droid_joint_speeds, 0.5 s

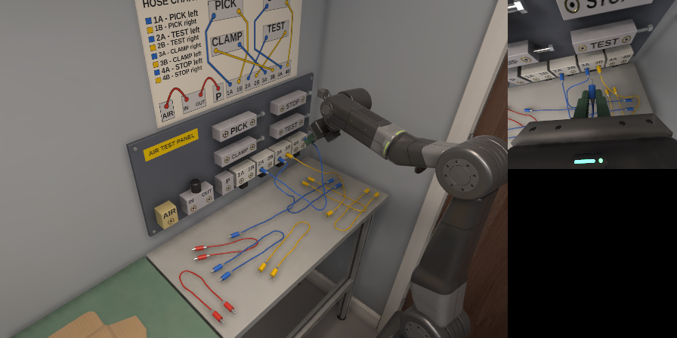R joints 13 14 71 4 57 -6, 594 -173 245, 61 -8 -79, -13 -99 0, 13. Torso joints 219. Base. Camera 33 640 804, 58 -58 -57, -70 -71 0

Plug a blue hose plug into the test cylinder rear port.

[0.00, 0.34, -0.41, 0.15, 0.10, -0.25, 1.00, 0.000, 0.000, 0.000, 0.000]
